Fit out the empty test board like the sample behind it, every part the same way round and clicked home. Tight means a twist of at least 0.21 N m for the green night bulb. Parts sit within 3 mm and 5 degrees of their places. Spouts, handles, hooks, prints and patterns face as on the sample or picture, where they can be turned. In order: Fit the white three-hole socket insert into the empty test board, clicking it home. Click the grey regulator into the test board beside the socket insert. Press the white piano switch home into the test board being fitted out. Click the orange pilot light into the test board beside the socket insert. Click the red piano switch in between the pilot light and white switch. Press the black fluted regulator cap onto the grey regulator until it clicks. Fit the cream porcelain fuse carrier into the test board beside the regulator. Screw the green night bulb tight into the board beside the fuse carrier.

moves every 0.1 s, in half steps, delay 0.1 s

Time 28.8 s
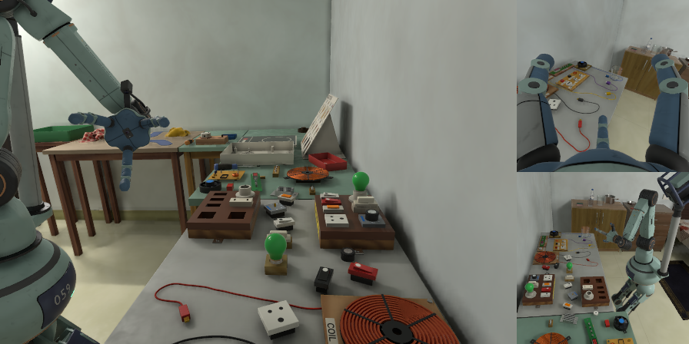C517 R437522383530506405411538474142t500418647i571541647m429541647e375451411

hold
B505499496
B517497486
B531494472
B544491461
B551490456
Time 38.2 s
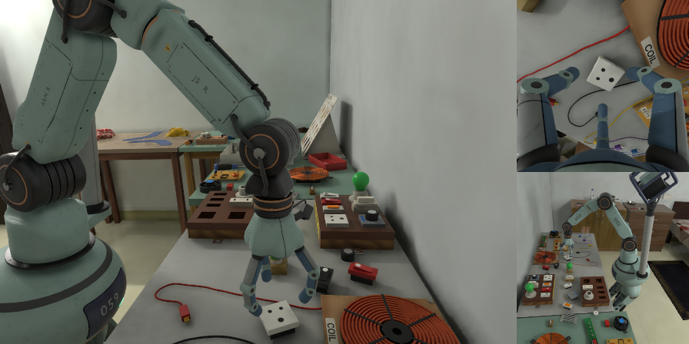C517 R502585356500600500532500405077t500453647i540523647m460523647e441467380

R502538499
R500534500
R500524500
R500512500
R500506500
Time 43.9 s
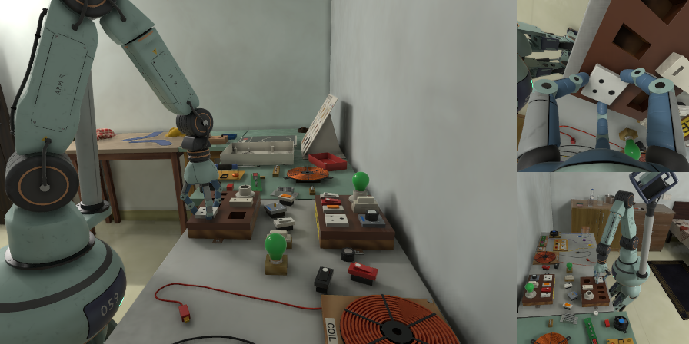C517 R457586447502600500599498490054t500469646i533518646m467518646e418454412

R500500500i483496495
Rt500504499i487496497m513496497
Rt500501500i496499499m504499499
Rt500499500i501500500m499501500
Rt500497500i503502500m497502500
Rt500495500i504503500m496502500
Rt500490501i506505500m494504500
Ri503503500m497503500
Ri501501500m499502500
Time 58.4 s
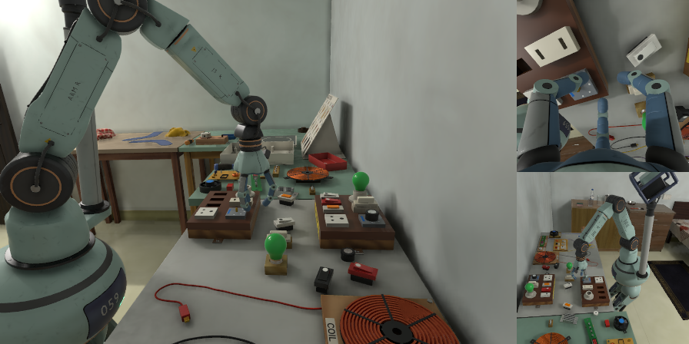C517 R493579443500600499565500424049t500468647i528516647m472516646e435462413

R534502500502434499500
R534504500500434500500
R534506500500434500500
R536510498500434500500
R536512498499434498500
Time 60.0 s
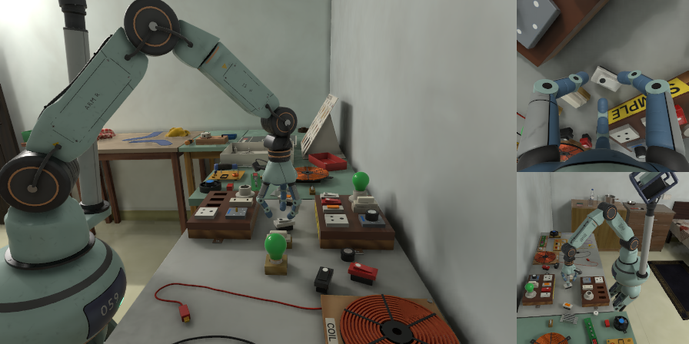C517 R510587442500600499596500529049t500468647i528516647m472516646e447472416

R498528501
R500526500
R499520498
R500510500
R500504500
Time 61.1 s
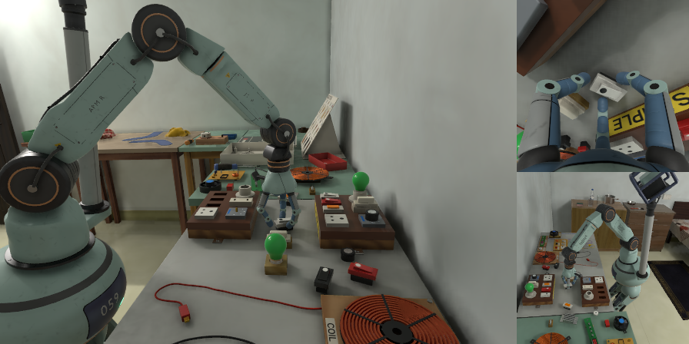C517 R510593442501600499596500530031t500477647i521512647m479512647e450475417

Rm505497500
Rt500504498i494497497m505497497
Rt500508495i489494493m510494494
Rt500511494i485491491m515492492
hold
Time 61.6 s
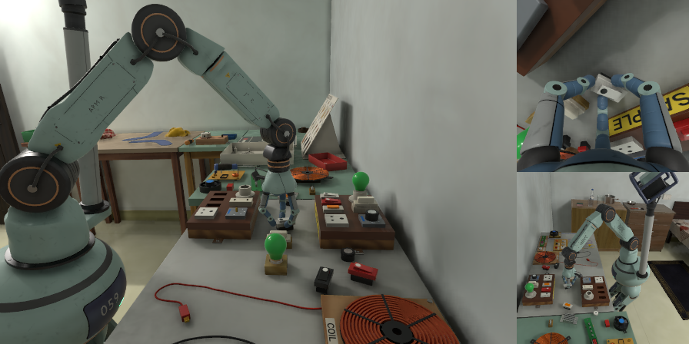C517 R510593442501600499596500530028t500479646i519511646m480511646e450475417

R500494500i486492494
R500484500
R497464503500502500500
R494442505500504500500
R482428516500508500500
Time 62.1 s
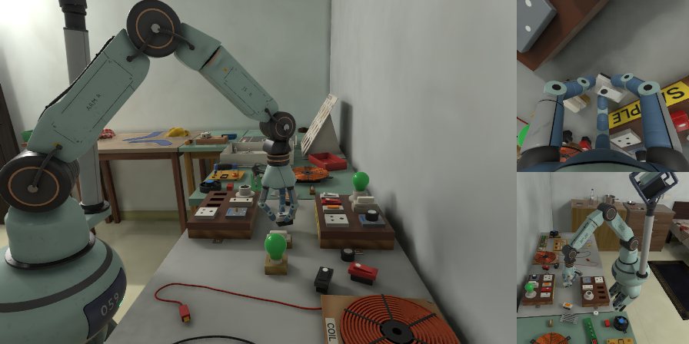C517 R509583443501600499596499527028t500480646i519511647m480511646e446471416

R467424532500510500500
R450434546500512500500
R438454554501514502500
R431470560501516502500
R429482565500516500500
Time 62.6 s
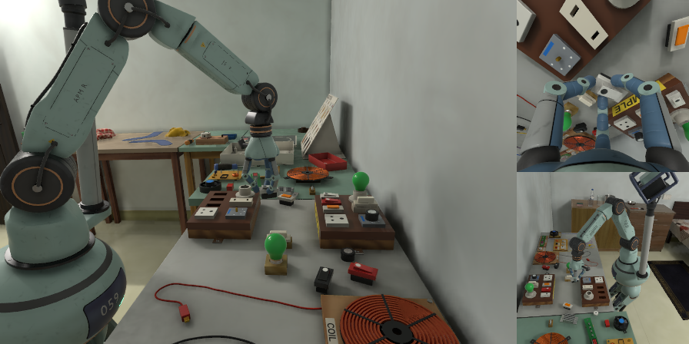C517 R495570455501600499599499516028t500480646i519511647m480511646e433462417

R427492566500516500500
R426498564501516502500
R425500566501516502500
R426500564501516502500
R425502566501516502500
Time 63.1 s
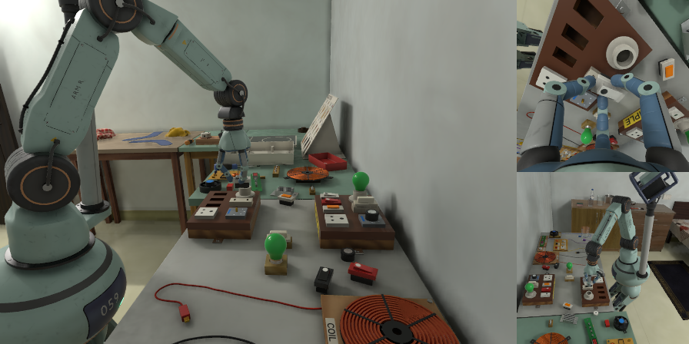C517 R475569474502600499600498500028t500480646i519511647m480511646e425459422

R426506564501514502500
R436520558501512502500
R450540543501510502500
R470548526501506502500
R488536510i485493493m515494493
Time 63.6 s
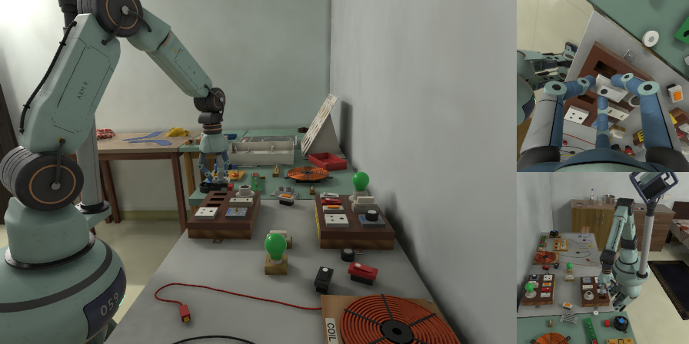C517 R460577487501600500599499490028t500480646i519511647m480511646e423461430

R497522503500502500500
hold
R500502500
hold
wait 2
R498506501
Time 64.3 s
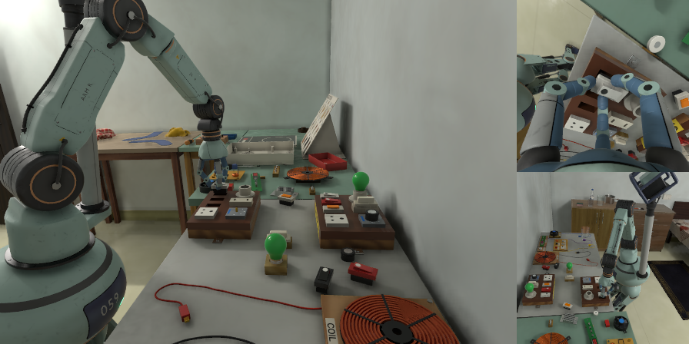C517 R460579487501600500599499489028t500480646i519511647m480511646e424462432

R496512501500498497500
R497516500
R500516500500500500500
R500514500
R500514500
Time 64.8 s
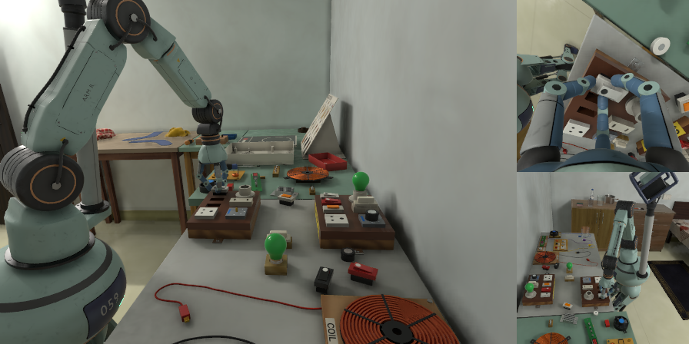C517 R460583488502600500599498490028t500480646i519511647m480511646e425463433

R500512500
R500510500
hold
hold
hold
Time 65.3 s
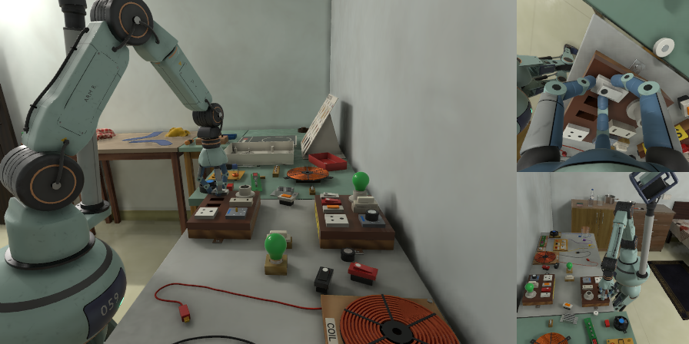C517 R459585488502600500599498490029t500479646i520512647m479512646e425464434

Rt500507497i488495495m511495495
Rt500502499i496498498m504498498
Rt500499500i501500500m499501500
Rt500497500i503501500m498501500
Rt500495500i504502500m496502500
Rt500492500i506504500m494504500
Ri504503500m496503500
Rm498501500
R500498500
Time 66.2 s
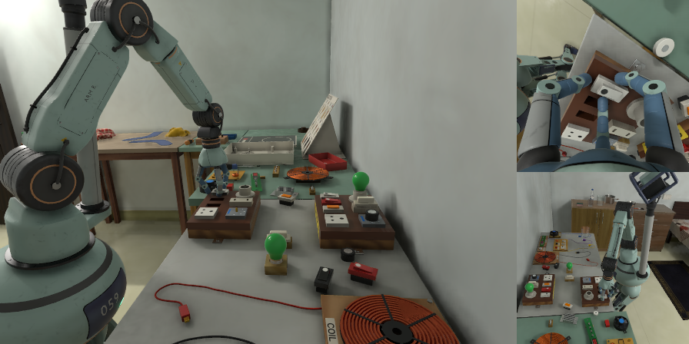C517 R459585488502600500599498490044t500471646i526515647m474515646e425464434

R500486500
R501472502
R507474499
R517482498500500497500
R529490496499500496500
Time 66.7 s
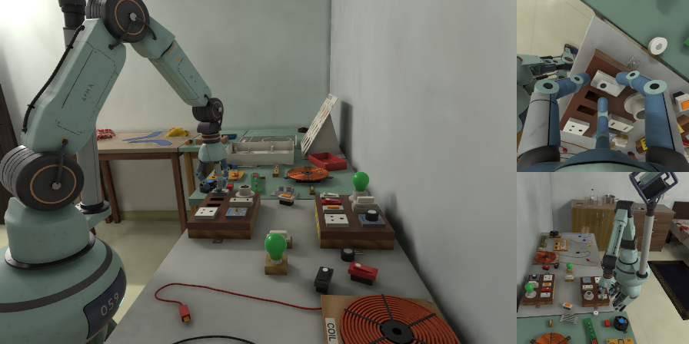C517 R461581488502600500599498490045t500470646i526515647m474515646e424462432

R537496497499500496500
R539502496499500496500
R533506495499500496500
R519512497
R506518500
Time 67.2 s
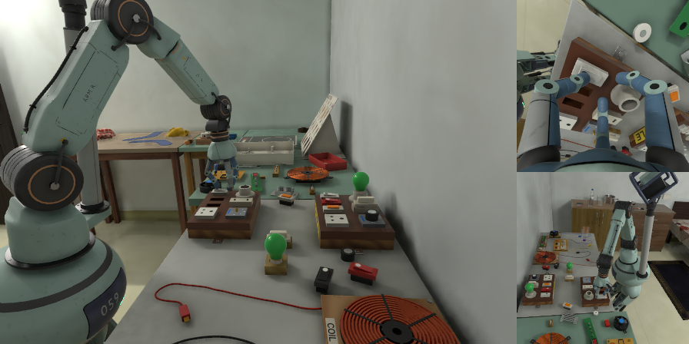C517 R470581486506600499599494490044t500470646i526515647m474515646e427464433

R498520501
R500526500t500499502
R500528500t500497503
R502532499
Rt500494504
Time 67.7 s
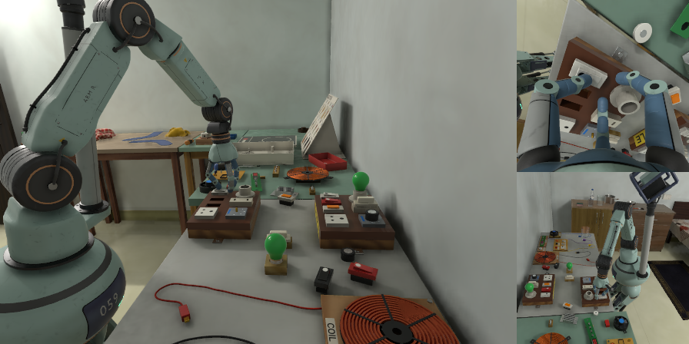C517 R469582487504600500599496490042t500474644i526515647m474515646e428465433

Rt500493505
Rt500492505
Rt500491506
R506528500t500488506i501501500m499501500
R506516500t500486506
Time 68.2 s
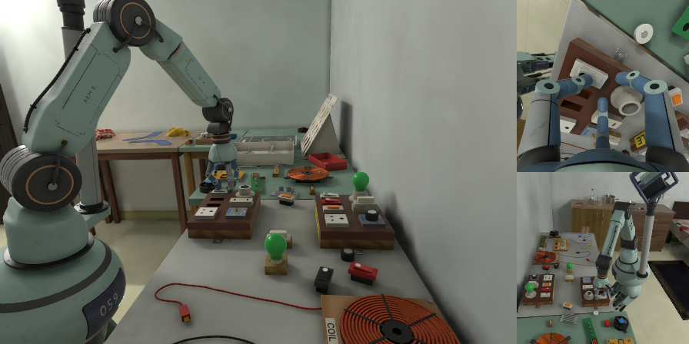C517 R469582487503600500599497490042t500474645i526515647m474515646e428465433

R507502499t500485505i501501500
R520476501498506494500t500485504
R538454504499512496500m499500500
R569454506502518499500t500501499
R596474507503524500500t500508497
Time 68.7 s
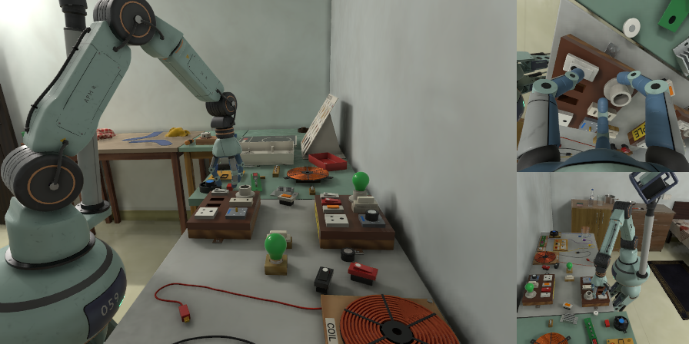C517 R475575487505600499599495484054t500458650i527516647m472516646e429465432

R610492508501530502500t500508497
R609502509500532503500t500505498
R606512509503532503500
R602524507501530502500
R586544505501524502500
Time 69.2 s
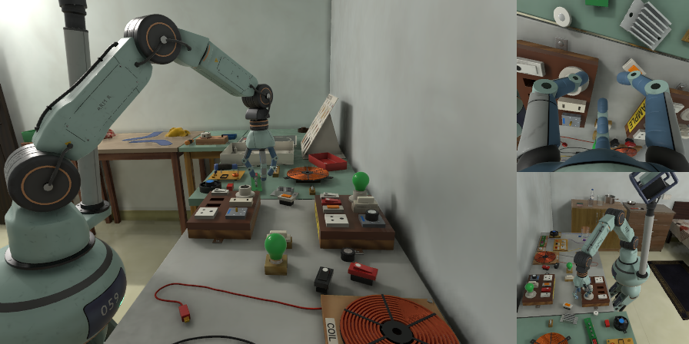C517 R507575489501600499589498454048t500467647i528516647m472516646e445480437

R565560505501520502500
R534552502500512500500
R511536501500506497500
R501518502
R498506501500500500500
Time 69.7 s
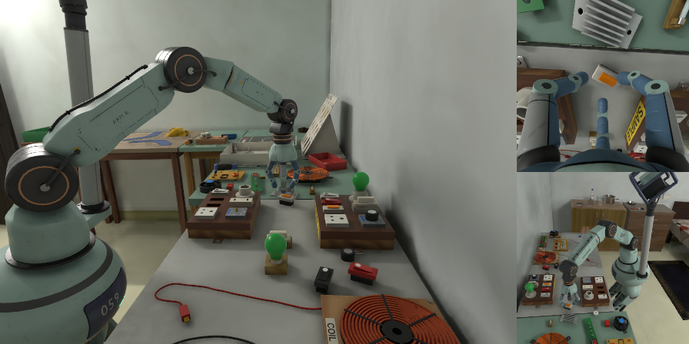C517 R516586489501600499584499445048t500467647i528516647m472516646e453491440

hold
hold
R500500500
hold
hold
R500512500
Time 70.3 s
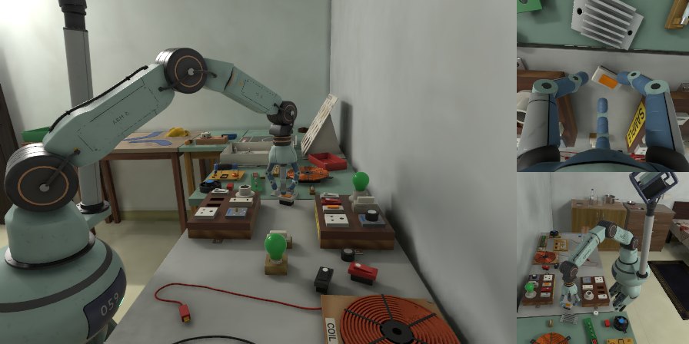C517 R516586490500600499584499445048t500467647i528516647m472516646e453491441

R501524502
R503530500
R502528499
R499518498
R500510500
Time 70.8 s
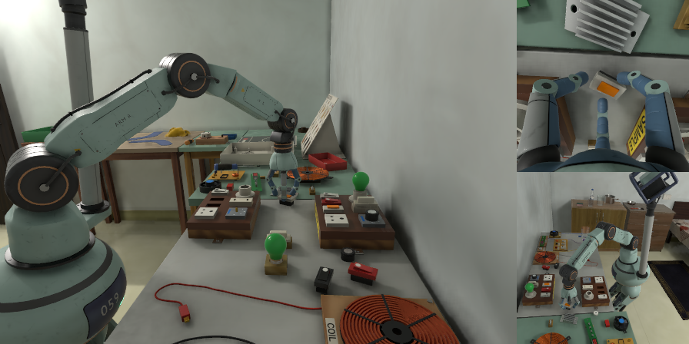C517 R516592489500600499584499445048t500467647i528516647m472516646e454494442

R500504500
hold
hold
Rt500512500i489493500m510495500
hold
Rt500512500i490494500m510494500
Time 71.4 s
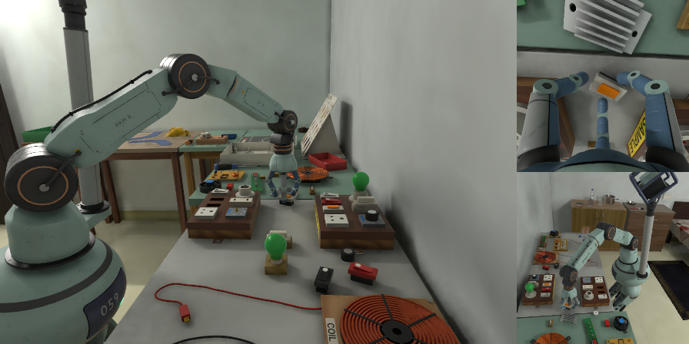C517 R516593489500600499584499445038t500474647i523513647m476514647e455494442

Rt500502500i499499499m501500500
Rt500504498i493496496m505497497
Rt500508496i488493494m511494495
Rt500511495i484491493m515491493
Ri485492493
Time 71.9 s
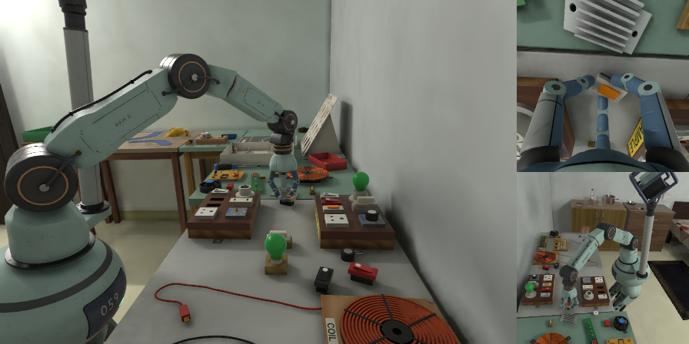C517 R516593489500600499584499445029t500478646i519511647m479512647e455494442

R500492500m514493493
R500480500
R496460498502498499500
R489438496500494500500
R472424490500490500500
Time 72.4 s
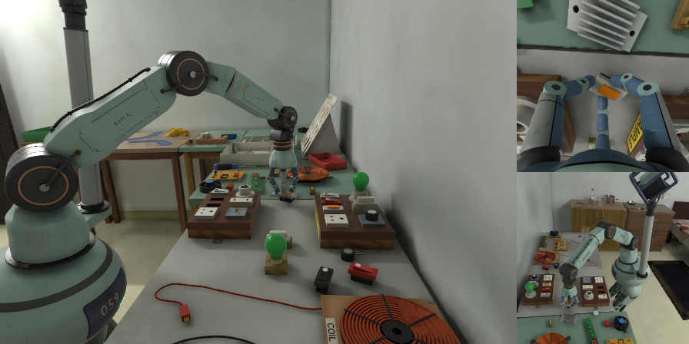C517 R516587489501600500584499446028t500479646i519510647m480511646e452489440

R450424480500486500500
R431436470500482500500
R418456463498480501500
R409474460498480501500
R405486458498480501500
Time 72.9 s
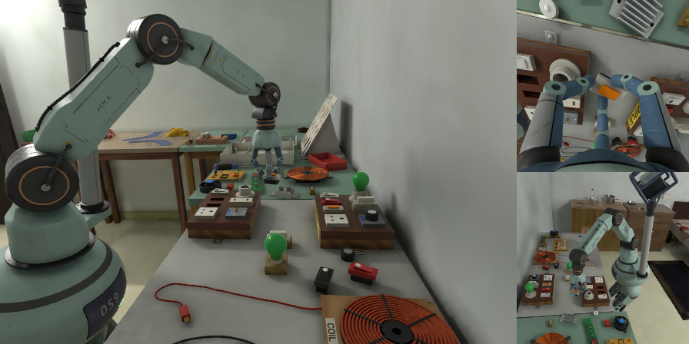C517 R499570482501600500592499460028t500479646i519510647m480511646e437469430

R405496458500478503500
R404500459500478503500
R404506459498480501500
R406512459498482501500
R413522461498484501500
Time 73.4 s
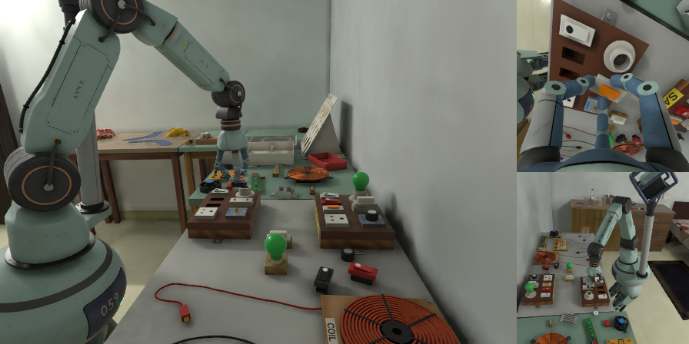C517 R469571470501600500598499481028t500479646i519510647m480511646e422457419

R426534466500486503500
R448538477500490503500i485494493m514494494
R474532488500494500500
R492522497
R497510500
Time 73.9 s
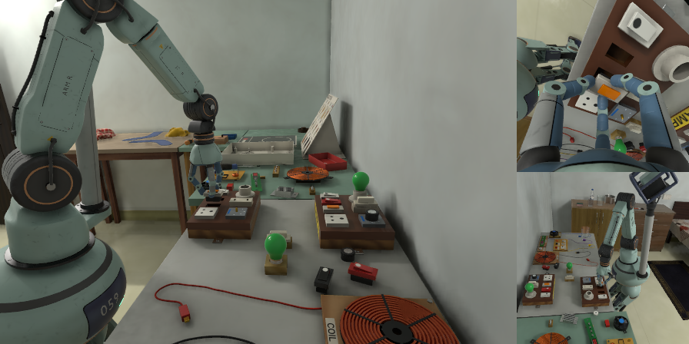C517 R457579465501600500599499489028t500479646i519511647m480511646e419455418

hold
R500500500
hold
hold
R498506501500496500500
R497512500500494500500
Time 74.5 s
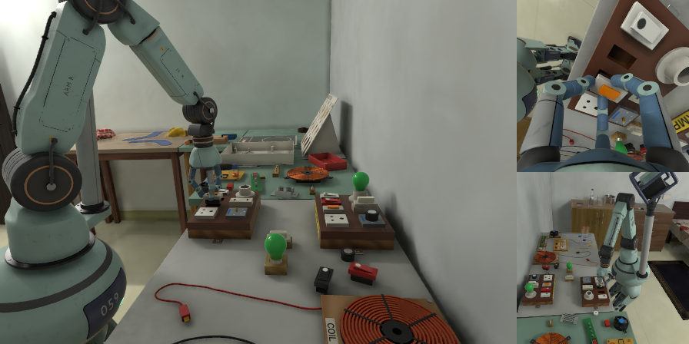C517 R457580465501600500599499489028t500479646i519511647m480511646e419456418

R497514500
R500514500500498500500
R500514500m515495494
R500514500
R500512500
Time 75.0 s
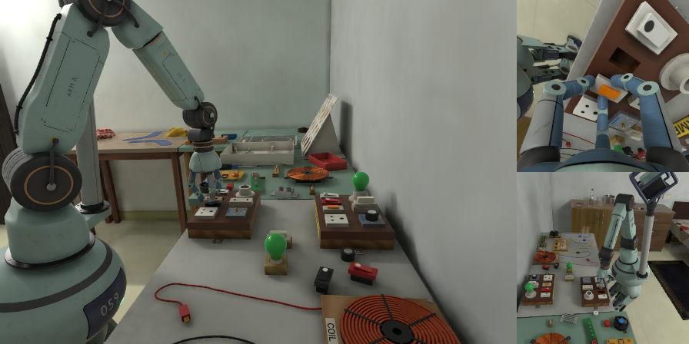C517 R457584465501600500600499492028t500479646i519511647m480512646e421457420

R500510500
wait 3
R500500500t500505498i492497497m508497497
Rt500499500i499500500m501500500
Rt500498500i502501500m498501500
Rt500496500i503502500m497502500
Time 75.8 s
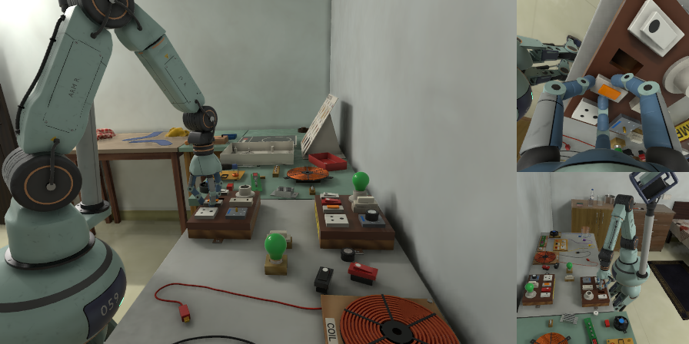C517 R457585465501600500600499492031t500478646i520512647m479513647e422457421

Rt500493500i506504500m494503500
Ri506504499
Ri504502499m498501500
Rt500498500i501501500
R500492500
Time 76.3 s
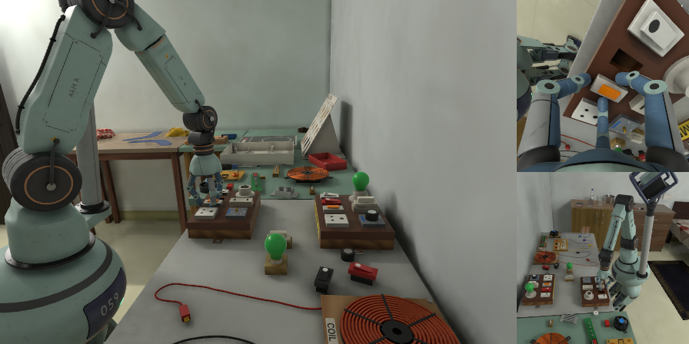C517 R457585465501600500600499492044t500470646i527515646m474515647e422457421

R500480500
R503474500
R511478498
R524488497500502497500
R534494497498504494500
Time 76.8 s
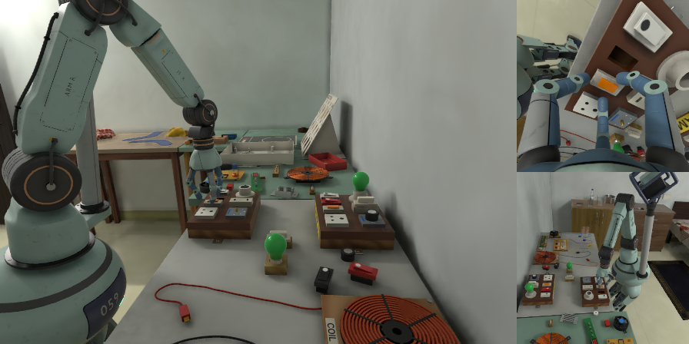C517 R459580464502600500600498492045t500470646i526516647m474515647e420456418

R537500497498504494500
R536502495499502493500
R526508496
R509514498
R500518500
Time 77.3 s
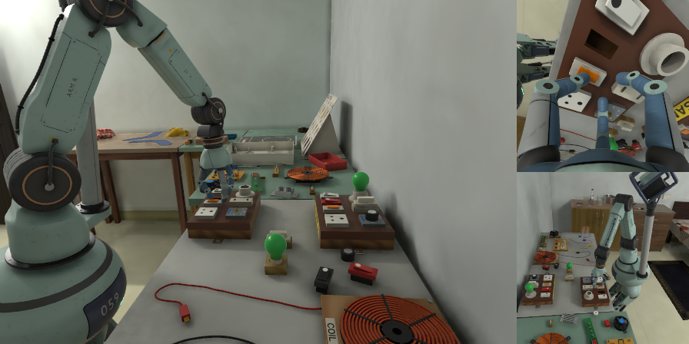C517 R467581463506600499599494490044t500470646i526516647m474515647e423457419

R498522501
R500526500t500498502
R503530500
R504530499t500495504
Rt500494505
